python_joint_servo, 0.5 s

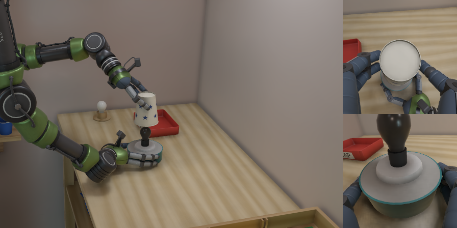R joints -1 0 50 106 -57 -33, 545 -86 25, 94 27 -22, 27 -96 0, 112, tips 0 -64 145, 12 65 147, -12 65 147. L joints -28 2 101 41 -62 74, 552 -82 208, 66 -25 -71, -35 -94 0, 58, tips 0 37 145, 12 -36 146, -12 -38 147. Torso joints 738. Base. Camera -68 -1469 835, 42 81 -40, 90 -44 6
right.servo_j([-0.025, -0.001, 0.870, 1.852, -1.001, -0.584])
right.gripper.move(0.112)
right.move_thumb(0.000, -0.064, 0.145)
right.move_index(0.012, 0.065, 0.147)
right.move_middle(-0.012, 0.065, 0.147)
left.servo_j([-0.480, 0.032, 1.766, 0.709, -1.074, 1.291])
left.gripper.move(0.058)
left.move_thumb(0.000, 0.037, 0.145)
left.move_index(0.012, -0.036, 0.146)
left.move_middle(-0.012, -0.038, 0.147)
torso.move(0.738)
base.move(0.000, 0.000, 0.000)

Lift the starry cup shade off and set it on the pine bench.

right.servo_j([-0.022, 0.002, 0.863, 1.851, -1.005, -0.585])
right.gripper.move(0.097)
right.move_thumb(0.000, -0.027, 0.145)
right.move_index(0.012, 0.036, 0.149)
right.move_middle(-0.012, 0.036, 0.149)
left.servo_j([-0.547, 0.084, 1.695, 0.696, -1.041, 1.303])
left.gripper.move(0.055)
left.move_thumb(0.000, 0.036, 0.145)
left.move_middle(-0.012, -0.037, 0.147)
